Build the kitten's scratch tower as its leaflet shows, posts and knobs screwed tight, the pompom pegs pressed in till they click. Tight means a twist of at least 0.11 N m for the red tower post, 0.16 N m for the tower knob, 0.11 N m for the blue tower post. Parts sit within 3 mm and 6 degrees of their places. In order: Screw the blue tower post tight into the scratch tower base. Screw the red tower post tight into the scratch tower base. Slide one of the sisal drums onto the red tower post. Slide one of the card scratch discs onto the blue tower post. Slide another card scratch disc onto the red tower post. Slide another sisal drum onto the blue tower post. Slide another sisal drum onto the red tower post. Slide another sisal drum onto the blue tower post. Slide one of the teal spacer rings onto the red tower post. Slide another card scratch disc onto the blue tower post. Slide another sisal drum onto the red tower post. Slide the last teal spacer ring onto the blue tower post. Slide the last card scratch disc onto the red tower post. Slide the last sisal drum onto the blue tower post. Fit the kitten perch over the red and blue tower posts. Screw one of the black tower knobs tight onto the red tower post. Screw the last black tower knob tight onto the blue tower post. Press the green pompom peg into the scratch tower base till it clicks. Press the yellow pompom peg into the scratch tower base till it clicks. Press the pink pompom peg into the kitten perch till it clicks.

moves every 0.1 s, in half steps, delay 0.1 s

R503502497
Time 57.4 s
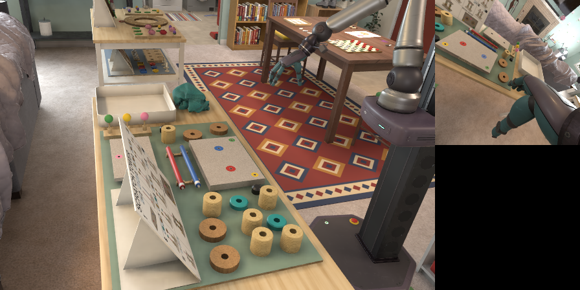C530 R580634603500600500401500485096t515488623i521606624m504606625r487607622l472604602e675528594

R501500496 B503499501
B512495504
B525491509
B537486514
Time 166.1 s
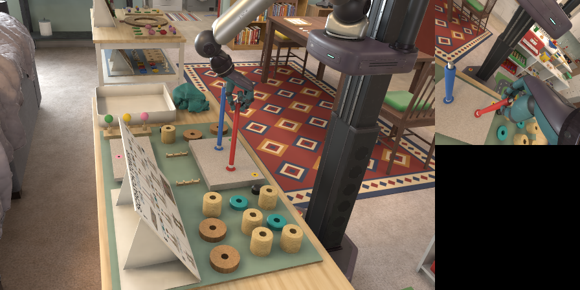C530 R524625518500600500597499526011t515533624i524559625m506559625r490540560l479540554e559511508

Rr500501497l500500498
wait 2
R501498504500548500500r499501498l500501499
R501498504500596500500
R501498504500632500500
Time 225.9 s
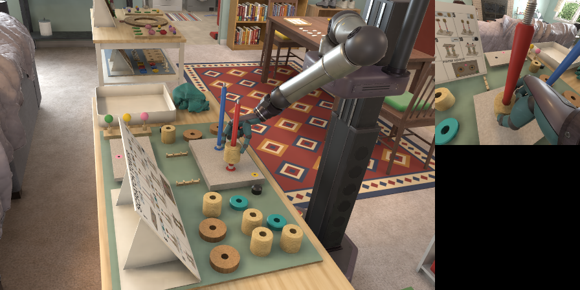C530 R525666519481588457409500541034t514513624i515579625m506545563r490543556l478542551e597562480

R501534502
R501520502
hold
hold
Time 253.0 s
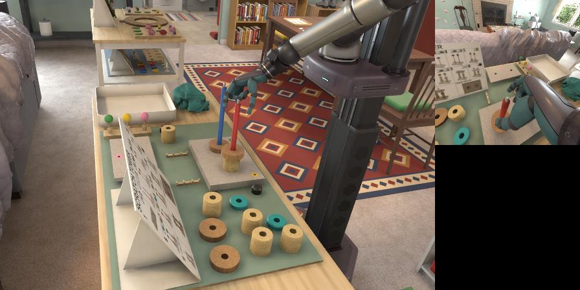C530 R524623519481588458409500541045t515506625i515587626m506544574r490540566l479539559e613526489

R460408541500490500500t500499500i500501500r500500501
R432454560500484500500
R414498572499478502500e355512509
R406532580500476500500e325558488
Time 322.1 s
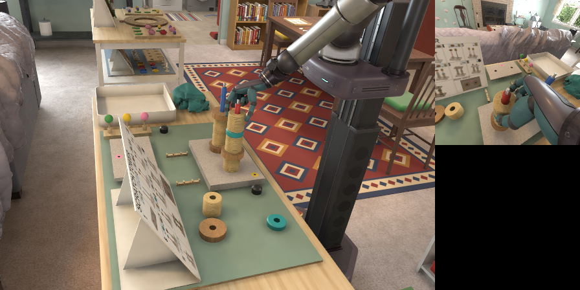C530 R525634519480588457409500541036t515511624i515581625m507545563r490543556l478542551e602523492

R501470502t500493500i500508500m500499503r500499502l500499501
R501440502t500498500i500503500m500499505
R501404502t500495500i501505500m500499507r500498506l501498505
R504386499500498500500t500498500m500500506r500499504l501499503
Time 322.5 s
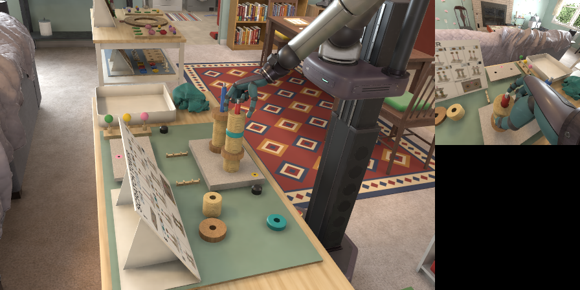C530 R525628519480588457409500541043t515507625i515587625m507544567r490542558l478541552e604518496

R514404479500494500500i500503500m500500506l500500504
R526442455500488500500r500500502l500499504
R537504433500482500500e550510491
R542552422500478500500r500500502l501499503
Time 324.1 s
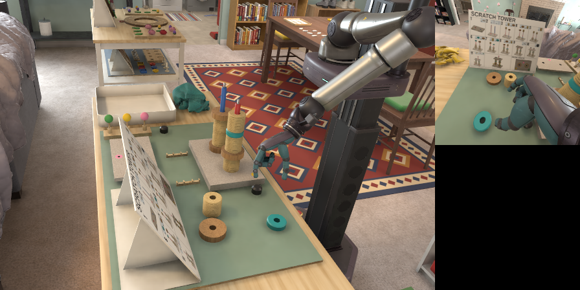C530 R551660471501588453400500498047t515504625i515590625m507543574r490540566l479539559e631546484

R538576434500482500500
R527558451500486500500
R518534472
hold
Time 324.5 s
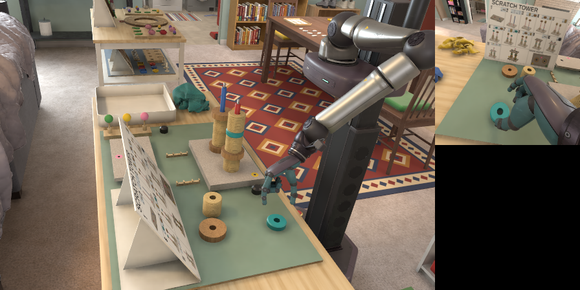C530 R558673459506589454401500487047t515504625i515590625m507543574r490540566l479539559e636560483

hold
hold
hold
R500520500
R501542498498498499500
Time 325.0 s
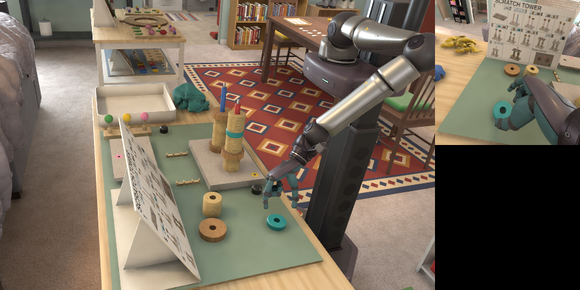C530 R558674458506588454401500487047t515504625i515590625m507543574r490540566l479539559e637562483

R503562497
R503566497t500504500i500495500e504570501
R502562499e507566504
R502550501t500504500i500495500e505556505
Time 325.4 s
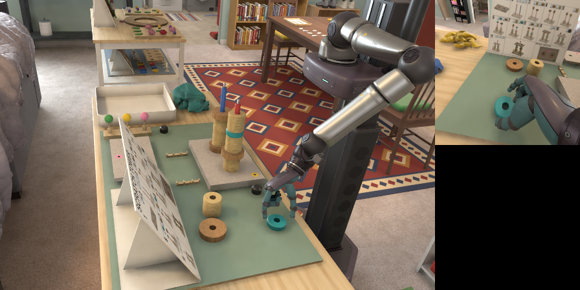C530 R559684457507588453401500486044t515506625i515587625m507543574r490540566l479539559e636570482

R501530502t499504500i500495500
R501514502i500495500
Rt500503500i500495500
Rt500503500i500499500
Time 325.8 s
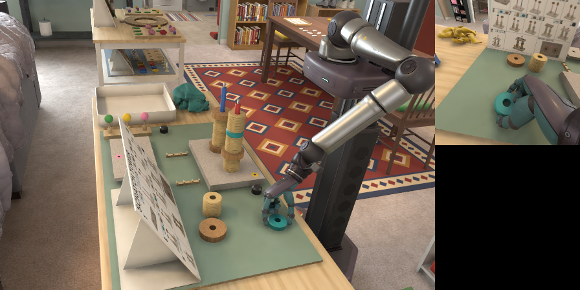C530 R559690457507588453401500486038t515510625i515582625m507543574r490540566l479539559e637577483

R499498502t500501500i500497500
Rt501506500i501492500m500500498r500500499l500500499
Rt501511499i501487499m500500497r500500497l501500497
Rt501513499i501487499m500500497
Rt500515498i501487498m500500497r500500497
R501494502i501486498m500500497r500500497l501500497
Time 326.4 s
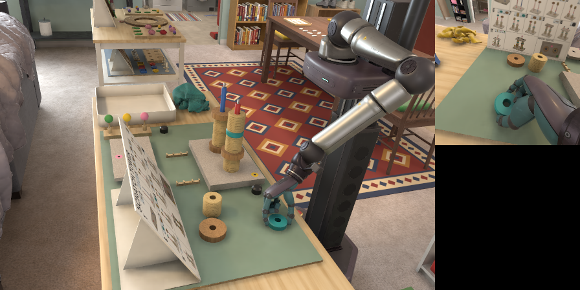C530 R559690457507588453401500486035t515511625i515579626m507543571r490540563l479539557e637577483

R501470502m500500497
R502440501500502500500m500500497r500500497
R502402501t501514499m500500497r500500497l500500498
R499380502e499378504
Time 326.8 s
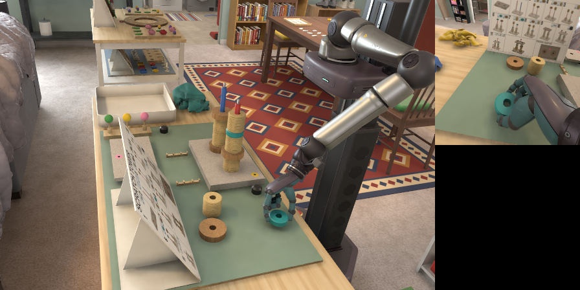C530 R559684457506588453401500486035t515512624i515579625m507544568r490540560l480539554e637573482

R499364502m500500497r500501498l500501498e498366514
R499362502e500360525
R501360502e499356535
R501360502m500501498r499501499l500501499e494356546
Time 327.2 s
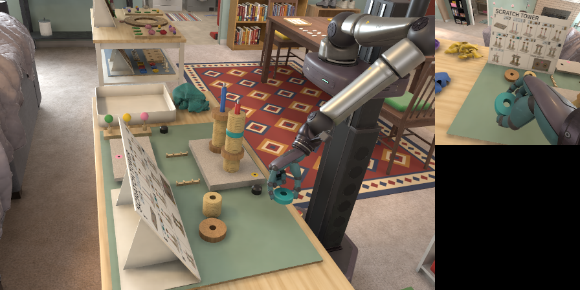C530 R559661457506588453401500487035t515512624i515579625m507544564r491540558l479540552e637551484

R501360502e493356558
R499362504e489358572
R495364511r500501499l500501500e484364583
R489370524e480372590
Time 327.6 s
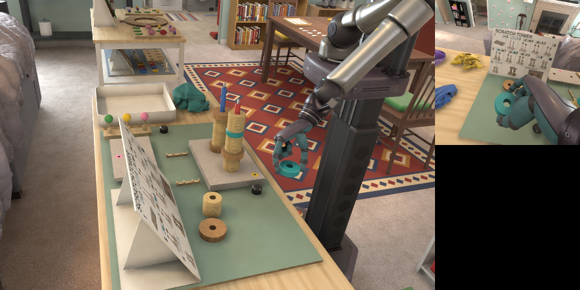C530 R559637457506588453401500487035t515512624i515579625m507545563r490541557l479541551e636526493

R475392553501504498500e474392582
R463418585501510498500r500502499e469416570
R450446609500514500500e461440552
R447464620500516500500e456454542
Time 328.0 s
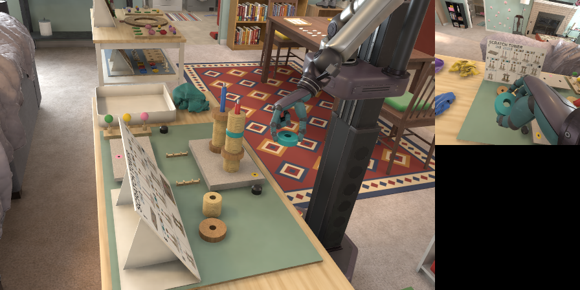C530 R554620467505588453400500490035t515512624i515579625m507545563r490543556l478541551e631507508

R444472624500514500500e447462536
R444474626500514500500
R444476626500514500500
R444476626500514500500
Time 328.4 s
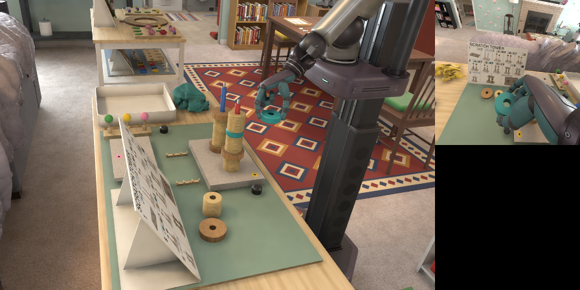C530 R544614488501588453400500499035t515512624i515579625m507545563r490543556l478542551e623499515

R444476626500514500500e436468545
R446474626500514500500e437470549
R446474626500516500500
R446474624500516500500
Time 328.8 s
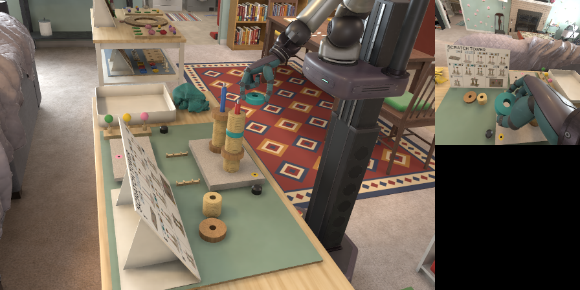C530 R534610509497588453400500507035t515512624i515579625m507545563r490543556l478542551e611493523

R444474626500516500500
R444476626500514500500e447484552
R444474626500514500500e451490545
R446478624502514501500
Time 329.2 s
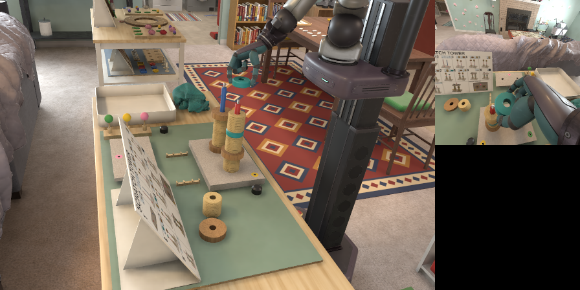C530 R524606530493588453401501516035t515512624i515579625m507545563r490543556l478542551e601489533

R448490618502514501500
R453508607502512501500
R468532572500508500500
R484546537e412550456
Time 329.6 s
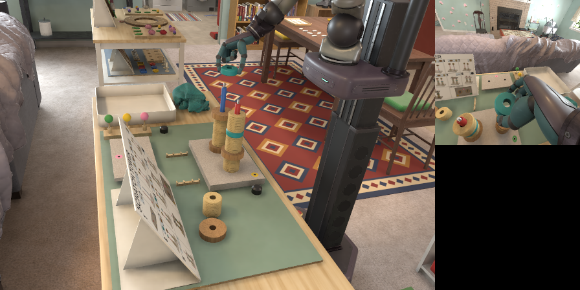C530 R515605550489588455403500523035t515512624i515579625m507545563r490543556l478542551e590490537

R497540512e440540461
hold
hold
hold
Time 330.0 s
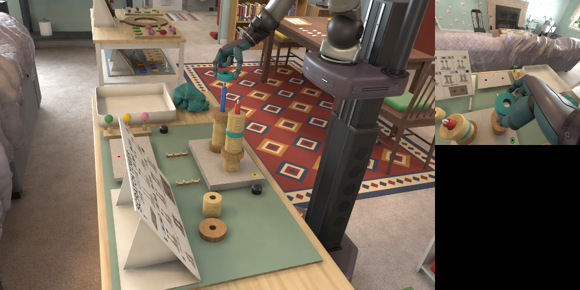C530 R514611552489588455403500524035t515512624i515579625m507545563r490543556l478542551e578496531

hold
hold
R501512498
R499524496
R499534496
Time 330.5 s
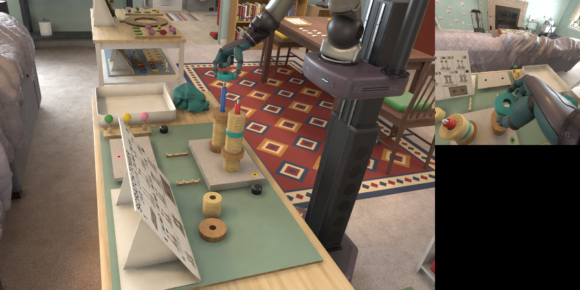C530 R514612552489588455403500524035t515512624i515579625m507545563r490543556l478542551e578497531

R498536499
R501536502
R501538502
R503540503e459546475
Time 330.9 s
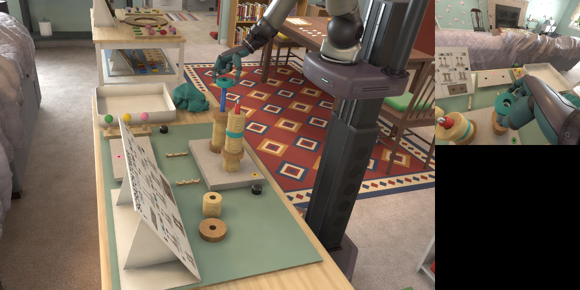C530 R513618551489588455403500524035t515512624i515579625m507545563r490543556l478542551e571502527

R501548502
R502566501
R502584501
R503584503e431594473
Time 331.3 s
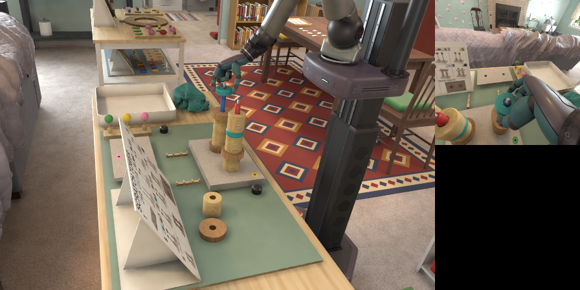C530 R513626551489588455403500524035t515512624i515579625m507545563r490543556l478542551e563511523

R503572503
R503552503
R503538503
hold
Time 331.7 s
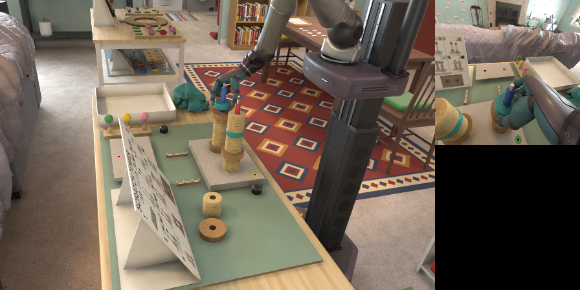C530 R514639551489588455403501524035t515512624i515579625m507545563r490543556l478542551e553525519

R501510502
R501502502
hold
hold
